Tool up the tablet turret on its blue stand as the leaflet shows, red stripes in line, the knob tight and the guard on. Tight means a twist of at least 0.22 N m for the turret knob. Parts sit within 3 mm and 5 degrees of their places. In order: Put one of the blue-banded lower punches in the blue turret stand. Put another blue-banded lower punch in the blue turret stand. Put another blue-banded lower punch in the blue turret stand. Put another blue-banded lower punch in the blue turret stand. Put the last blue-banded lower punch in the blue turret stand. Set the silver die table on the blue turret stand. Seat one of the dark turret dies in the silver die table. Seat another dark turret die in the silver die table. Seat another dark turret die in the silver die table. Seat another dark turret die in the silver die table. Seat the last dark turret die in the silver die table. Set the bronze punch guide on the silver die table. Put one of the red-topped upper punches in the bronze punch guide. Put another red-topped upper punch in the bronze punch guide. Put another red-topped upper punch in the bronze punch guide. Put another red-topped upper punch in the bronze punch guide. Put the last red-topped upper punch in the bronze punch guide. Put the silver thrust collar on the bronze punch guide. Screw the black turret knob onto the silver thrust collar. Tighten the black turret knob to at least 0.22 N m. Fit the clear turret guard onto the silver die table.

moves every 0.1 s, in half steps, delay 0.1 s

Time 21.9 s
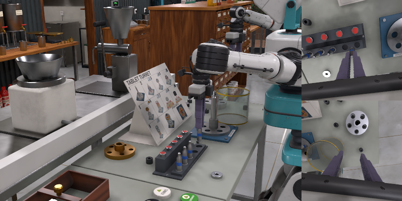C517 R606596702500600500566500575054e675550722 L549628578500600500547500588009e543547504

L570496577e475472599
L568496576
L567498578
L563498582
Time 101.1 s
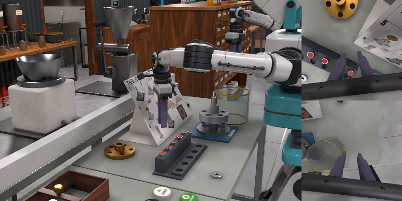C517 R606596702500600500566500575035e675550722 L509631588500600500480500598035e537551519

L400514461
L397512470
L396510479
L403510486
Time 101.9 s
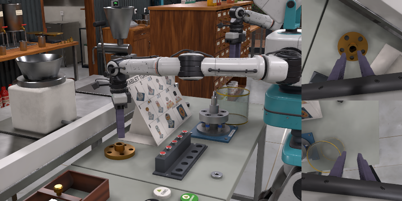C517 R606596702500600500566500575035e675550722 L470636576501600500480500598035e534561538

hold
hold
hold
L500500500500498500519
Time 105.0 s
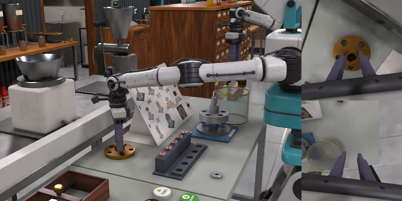C517 R606596702500600500566500575035e675550722 L469650577500600500480500598040e534568542

L500486500
L500472500
L502458501
L502440504499502502500
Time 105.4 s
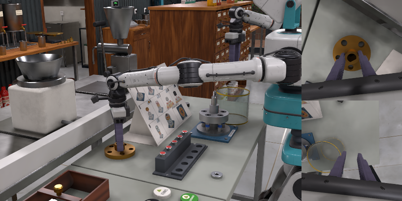C517 R606596702500600500566500575035e675550722 L469648577500600500480500598040e534567541

L506424501499504502500
L512414500502506501500
L519414500502510501500
L532418498500514500500e505456461
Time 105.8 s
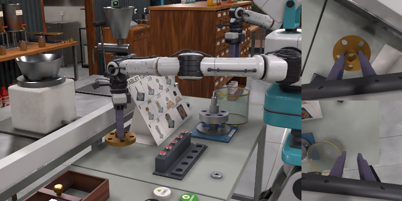C517 R606596702500600500566500575035e675550722 L471634577500600499484500599040e534560537

L542420500500516500500e508454456
L553432497501518498500e512460449
L563446496501518498500e514468446
L575460496500520500500e516474442
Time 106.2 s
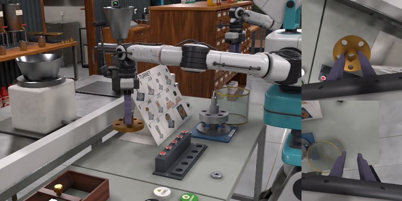C517 R606596702500600500566500575035e675550722 L480621576500600499496501600040e535551527

L583466501500524500500e520476444
L590466510501524498500e517482456
L591466520501524498500e512484472
L588464532501526498500e508484486
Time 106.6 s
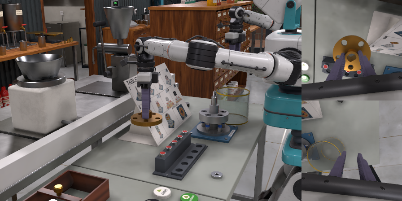C517 R606596702500600500566500575035e675550722 L498615577499600499513501599040e539547515

L585464542501526498500e503484502
L580466553500524500500e499482518
L577466558500524500500e496478530
L573466561501526498500e494478536
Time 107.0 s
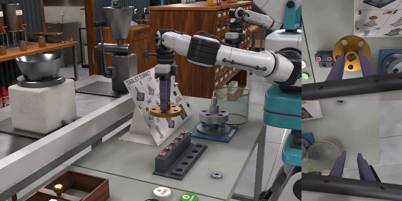C517 R606596702500600500566500575035e675550722 L516610586499600499532501595040e540544514

L573468561501526498500e494478541
L573468561500524500500e495476546
L574466559500524500500e498476550
L572466560500524500500e500476551
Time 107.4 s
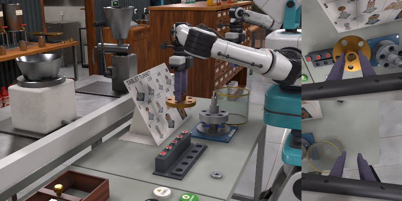C517 R606596702500600500566500575035e675550722 L532605599500600499549501587040e539539523

L573468558501526498500e501476557
L573468558501526498500e504476559
L573468558500524500500e507476562
L571468557502520501500e510476565
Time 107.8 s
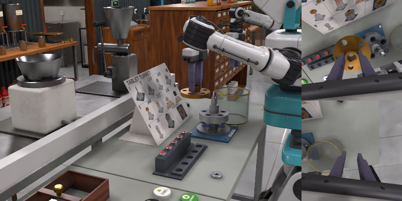C517 R606596702500600500566500575035e675550722 L548600611500600499565501576040e539535535

L566470554502516501500e514476562
L560474548500510500500e515480556
L553478544501508498500e516484551
L544486536e515488542
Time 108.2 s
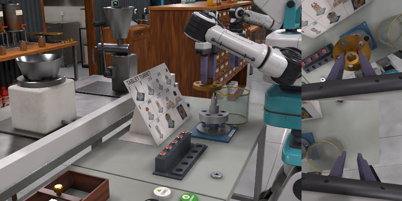C517 R606596702500600500566500575035e675550722 L562595623500600499573501568040e542530549

L535494528500502500500e511492532
L525500517e507496523
L514504511e503500511
L505502503e501500503
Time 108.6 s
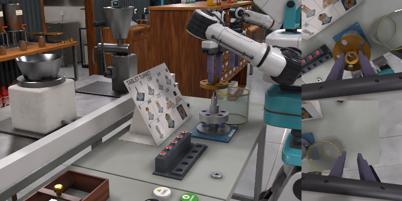C517 R606596702500600500566500575035e675550722 L569596628500600499574501567040e544529557

Le500500500
hold
hold
hold
L502502497
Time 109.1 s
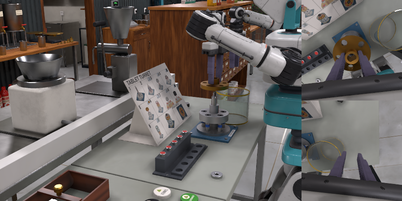C517 R606596702500600500566500575035e675550722 L569597628500600499574501567040e544530558

L503512495503502499500
L502518497
L499518497500500500500e497506501
L501518498e500504504
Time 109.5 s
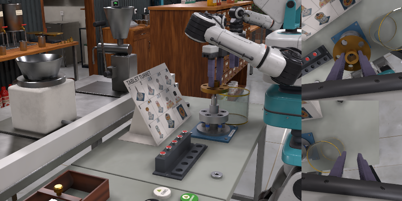C517 R606596702500600500566500575035e675550722 L569601628500600501575500566040e543532557

L502518501e498506503
L500518500e498508503
L500520500e498508503
L501524498e496510502
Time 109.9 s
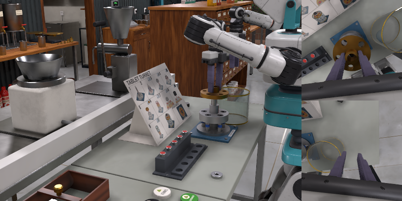C517 R606596702500600500566500575035e675550722 L569607628500600500575500566040e542534558

L500528500e497512505
L500528500e497514505
L500522500e497512505
L500508500e499504502
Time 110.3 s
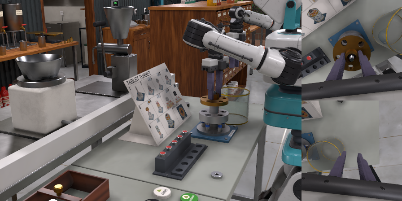C517 R606596702500600500566500575035e675550722 L569615628500600500575500566040e541537559

Le502498501
hold
hold
L500492500
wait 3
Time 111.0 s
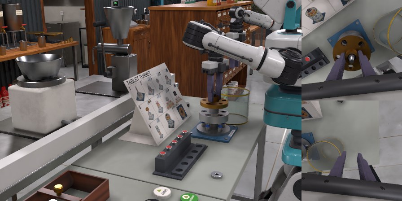C517 R606596702500600500566500575035e675550722 L569617628500600500575500566040e541538559

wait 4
L500490500500500500514
L500500500
hold
hold
L501502498
L501492498
